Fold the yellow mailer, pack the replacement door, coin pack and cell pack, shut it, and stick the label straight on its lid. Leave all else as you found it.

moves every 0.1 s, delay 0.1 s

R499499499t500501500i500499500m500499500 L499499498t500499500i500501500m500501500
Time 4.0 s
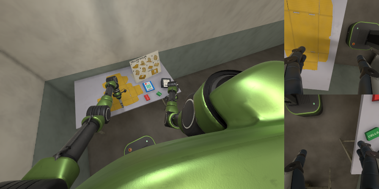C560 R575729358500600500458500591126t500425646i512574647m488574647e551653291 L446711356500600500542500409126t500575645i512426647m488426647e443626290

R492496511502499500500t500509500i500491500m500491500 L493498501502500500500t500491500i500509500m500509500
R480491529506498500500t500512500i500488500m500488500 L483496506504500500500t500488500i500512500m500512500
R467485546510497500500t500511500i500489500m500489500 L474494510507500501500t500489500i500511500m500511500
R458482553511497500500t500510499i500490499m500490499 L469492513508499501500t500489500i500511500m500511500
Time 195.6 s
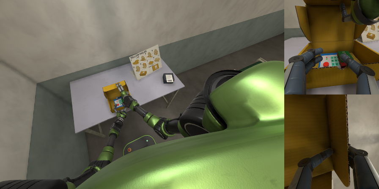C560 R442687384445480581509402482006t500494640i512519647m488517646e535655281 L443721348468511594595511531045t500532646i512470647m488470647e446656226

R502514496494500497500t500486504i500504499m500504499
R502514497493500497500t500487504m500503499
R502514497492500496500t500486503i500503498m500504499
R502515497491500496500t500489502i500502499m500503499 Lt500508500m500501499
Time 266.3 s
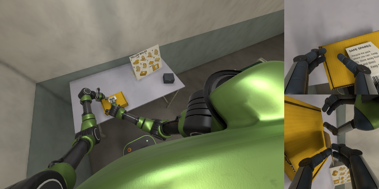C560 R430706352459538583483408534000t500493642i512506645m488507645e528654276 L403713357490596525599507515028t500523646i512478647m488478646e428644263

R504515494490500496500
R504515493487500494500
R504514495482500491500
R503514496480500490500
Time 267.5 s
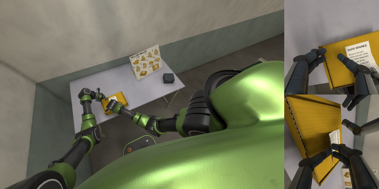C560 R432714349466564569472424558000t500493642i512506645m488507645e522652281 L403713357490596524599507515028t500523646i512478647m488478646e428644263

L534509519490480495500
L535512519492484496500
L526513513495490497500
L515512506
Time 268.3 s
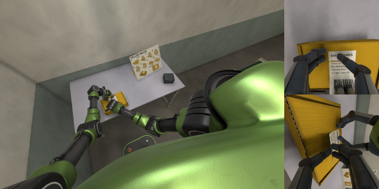C560 R432714349466564569472423558000t500493643i512506645m488507645e522652282 L415719364492599512593503536027t500522645i512478647m488478646e430640272

R500499501t500498500i500502500m500502500
R499498502t500500499i500501500m500500499 Lt500502501
Rt500499500i500502500m500501500 L500506498
R499498501t500496500i500504500m500504500
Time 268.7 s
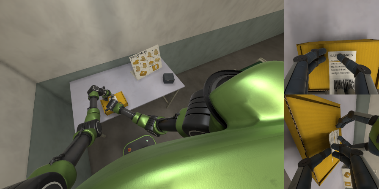C560 R431714350466564569472423558000t500492642i512508645m488508645e521652282 L415719365492599512593503536027t500522645i512478647m488478646e429639273

R500498501t500489502i500509501m500509501
Rt500486502i500509501m500509501 Lt500503502
Rt500486502i500507501m500507501
R500499500t500489502i500504501m500504501 Lt500504502m500500501
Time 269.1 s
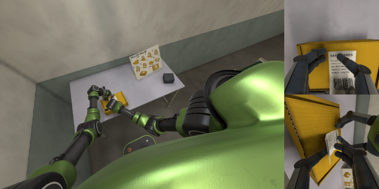C560 R431714350466564569472423558020t500479644i512517646m488517646e521652282 L415719365492599512593503536027t500522645i512478647m488478646e429639273

Rt500493502
hold
Rt500499501i500501500 Lt500505502
Rt500501500m500501500
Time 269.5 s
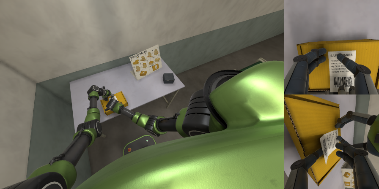C560 R431713350466564569472423558029t500472646i512518647m488518646e521652282 L415719365492599512593503536027t500522645i512478647m488478647e429639273

Rt500503500
Rt500504500 Lm500499500
Rt500504500 Lt500505502
Rt500504500
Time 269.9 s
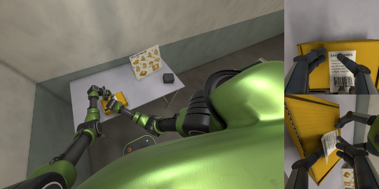C560 R431713350466564569472423558026t500475646i512519646m488519646e521652282 L415719365492599512593503536027t500522645i512478647m488479647e429639273

R500500501t500503499 Lt500506502
Rt500503499
hold
R500500500
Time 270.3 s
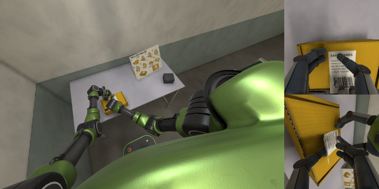C560 R431713351466564569472423558023t500479646i512519646m488519646e521651283 L415719365492599512593503536027t500522645i512478647m488478647e429639273

Lt500507502
Lm500499500
hold
R501500499
R502499497
R503499495t500499500 Lt500507502
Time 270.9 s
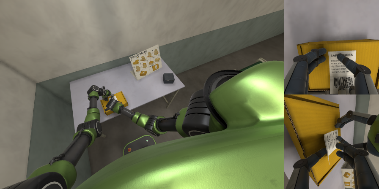C560 R431713350466564569472423558022t500480645i512519646m488519646e521652282 L415719365492599512593503536028t500522645i512478647m488478647e429639273

R504499493
R504500493
R500500500 L500500500500500500500t500508502
Lm500501500
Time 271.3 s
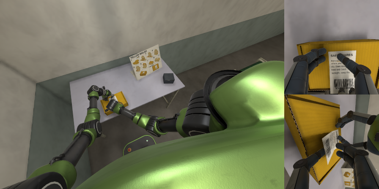C560 R432713349466564569472423558023t500479646i512519646m488519646e522652281 L415719364493599512593503536028t500522645i512478647m488478647e429639273

hold
Lt500505501
Lt500503501
Lt500502500
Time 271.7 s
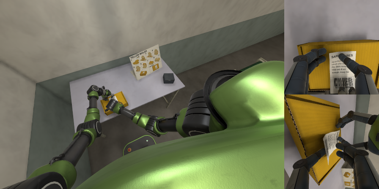C560 R432713349466564569472423558023t500479645i512519646m488519646e522652281 L415718365493599512593502536032t500527646i512478647m488478647e429639272

L502502499499500500500t500501500
L501504500496500499500m500499500
L500506500493499498500t500499500
L500508500
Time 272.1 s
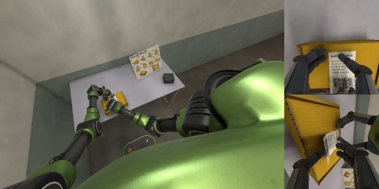C560 R432713349466564569472423558023t500479645i512519646m488519646e522652282 L415719365494599509593502536031t500526646i512478647m488478647e428637275

Rt500497500i500503500m500502500 L500510499
R500500501 L499510498t500500501
R499499502499500499500t500494500i500505500m500505500 L499510497499500501500t500500501
R499498502498500499500t500495500 Lm500501500
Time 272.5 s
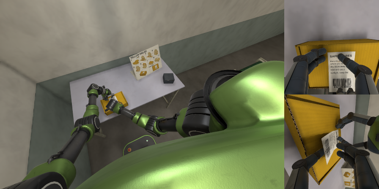C560 R431713350466564569472423558027t500476645i512521646m488520647e521652282 L415719366496600507593501536029t500524645i512478647m488478646e427635279

R499497503t500493500i500505500m500505500
R499497502498500499500m500504500 Lt500500501
R499497502498500499500t500493500i500505500m500505500
R499497502498500499500 Lt500499502
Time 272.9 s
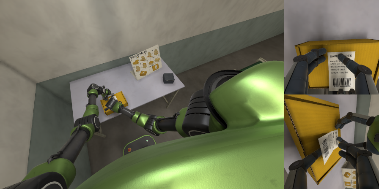C560 R431712351467566567471425559039t500469646i512526647m488526647e520651283 L415719366496600506593501536029t500524645i512478647m488477646e427635279

R499498502498500499500t500493499i500505500m500505500
R499497502498500499500
R499497502498500498500t500493499i500505500m500505500
R499497502498500499500t500500501
